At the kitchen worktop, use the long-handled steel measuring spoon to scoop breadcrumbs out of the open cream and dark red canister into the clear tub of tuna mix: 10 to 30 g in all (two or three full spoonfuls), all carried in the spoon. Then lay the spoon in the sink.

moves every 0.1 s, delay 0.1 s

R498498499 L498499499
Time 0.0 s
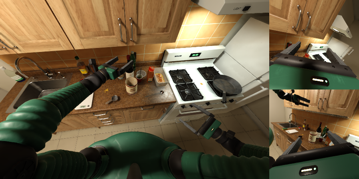C555 R577631301432507573565460564110e594555236 L485586365558507581580480444110e450541243

B502497498
B507488493
B513476486
L507499502 B519465480
R512503503 B524456475
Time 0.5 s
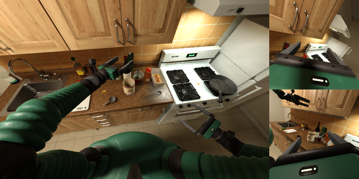C555 R579630302432508573565459564110e597555237 L486586365558506581580480444110e453541243

B527450471
B528447469
B528448470
B527451471
B524457474
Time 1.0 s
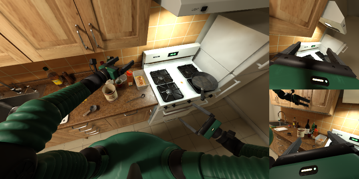C555 R577632301432507573565460565110e591556235 L485586365558508581580481444110e446541240

R494497497 B520465479
B514475485
B507487492
hold
hold
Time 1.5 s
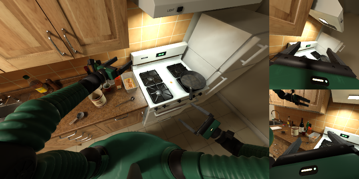C555 R574632301432507573565460565110e589555235 L483586364558508581581481444110e446541241

hold
hold
hold
hold
hold
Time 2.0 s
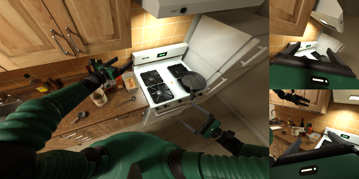C555 R577631301432507573565460564110e595555236 L485586365558507581580480444110e451541243

hold
hold
hold
L497499499
R499503499e501505500 L499503499e500505500
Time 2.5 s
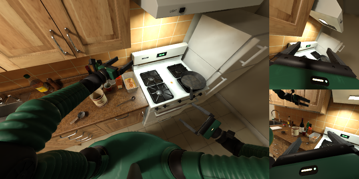C555 R577631301432507573565460564110e594555236 L485586365558507581580480444110e450541243

R500511499e501513500 L500511499e500512500
R500518499e501520500 L500518499e500519501
R499523499e503524500 L499523499e500521502
R498524499e504524500 L498525499e500521503
R498522499e502522500 L498522499e500521502
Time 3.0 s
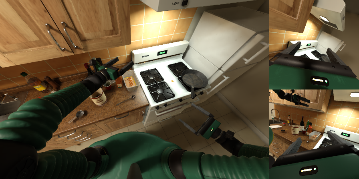C555 R577633301432507573565460564110e595555236 L485587365558507581581480444110e450540243

R499519499e500521500 L499519499e500521500
R499519499e500521500 L499519498e500521500
R498518499e499520500 L498519498e500521499
R498513499e494517500 L498514499e500521497
R499505499e494509500 L499506499e500514496
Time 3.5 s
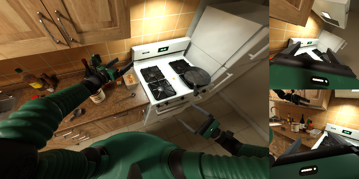C555 R577633301432507573565460564110e596556236 L485587365558507581580480444110e450540244

hold
hold
L498499499
hold
L498499499500500500460
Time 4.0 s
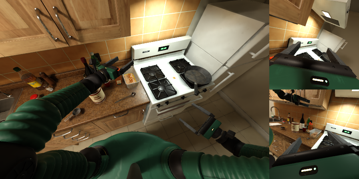C555 R577631301432507573565460564110e594556236 L485586365558507581580480444110e450541243

R498499499 L498503499500501501460
L497508498499502502460
L496518498497503505460
L496528499496505508460
L496540499494508511472
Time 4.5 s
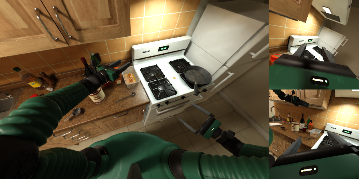C555 R577631301432507573565460564110e594556236 L485592365560513579579483442055e450541245

L494550498492510513500
L492559497491511515500
L492564497491511517500
L492565496490512518500
L491565496490512518500
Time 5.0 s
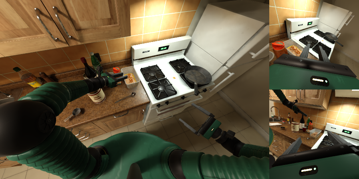C555 R577631301432507573565460564110e594555236 L482622364567541562570494429035e447543260

L490565496490512517500
L490564496490512517500
L490559495491511516500
L491553496492510515500
L492545496493508513500
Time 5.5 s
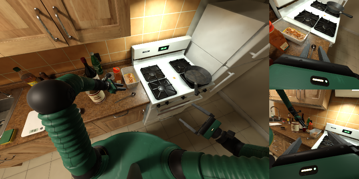C555 R577631301432507573565460564110e594555236 L478656362561569538553499415035e445552281

L493537496495507511500
L494529497496505509500
L495522498497504507500
L496522498498502504500
L495526499
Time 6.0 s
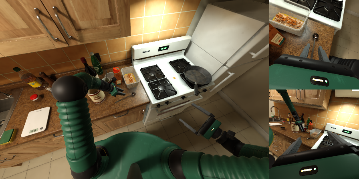C555 R577631301432507573565460564110e594555236 L475674361552581525543500410035e448560292

L495528499
L495526500
L496520499
L497512499
L499504498
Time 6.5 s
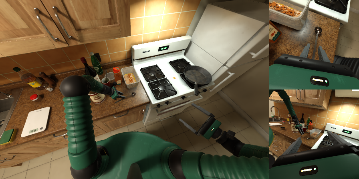C555 R577631301432507573565460564110e594555236 L473688361552582525544500410035e445568299

L499500498
hold
hold
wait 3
L499497498
hold
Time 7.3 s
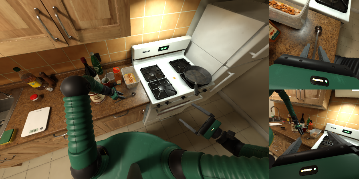C555 R577631301432507573565460564110e594556236 L473689361552582525544500410035e445568300

L499498499
hold
hold
L500500499
L500502497
L500503496
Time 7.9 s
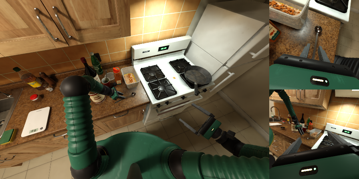C555 R577631301432507573565460564110e594556236 L473688361552582525544500410035e445568300

L500503497500499500500
L500503497
L500503496
L500504496
L500504497500499500500
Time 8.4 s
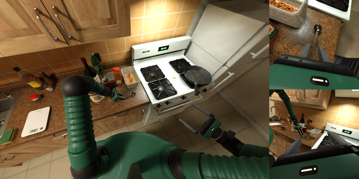C555 R577631301432507573565460564110e594556236 L474691360551582525544500410035e444569300

L499504499
L499504499
L499504499
L499504499
L499504499
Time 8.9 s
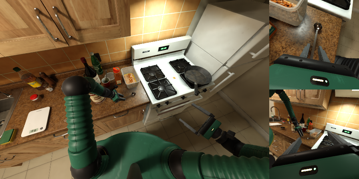C555 R577631301432507573565460564110e594556236 L474694359551582525545500411035e444571302

L499504499
L499504499
L499504499
L499503499
L499503499
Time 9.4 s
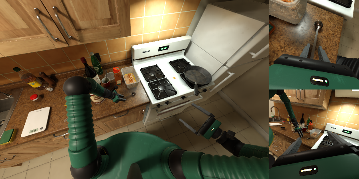C555 R577631301432507573565460564110e594556236 L474697359551582526545500411035e443573303

L499499499
hold
hold
hold
hold
hold
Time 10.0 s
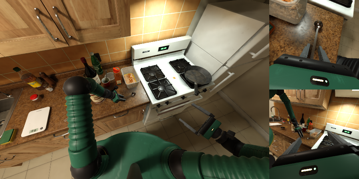C555 R577631301432507573565460564110e594556236 L474697359551582526545500411035e443573303

L500498500
L500498500500500500465
hold
hold
hold
hold
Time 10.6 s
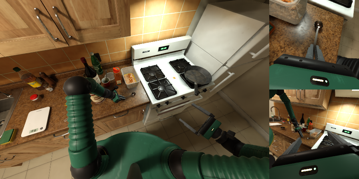C555 R577631301432507573565460564110e594556236 L474697359551582525545500411010e443573303

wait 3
L499493499
L498485498
L496476494
L493470488
L485467479
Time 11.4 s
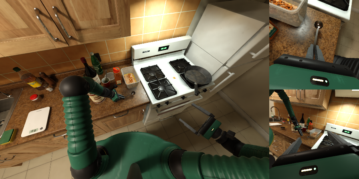C555 R577631301432507573565460564110e594556236 L473690358551582526545500411010e444568300

L475465471
L466461470499501502500
L461458474497501505500
L457456482495500506500
L455455489495500507500
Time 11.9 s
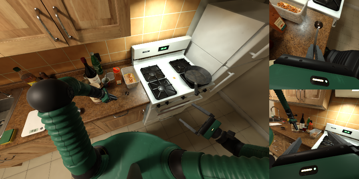C555 R577631301432507573565460564110e595556236 L455667345546585524545501411010e443551279

L452457497495500508500
L449459502495500508500
L447463507495499508500
L446466510495499509500
L445471512495499509500
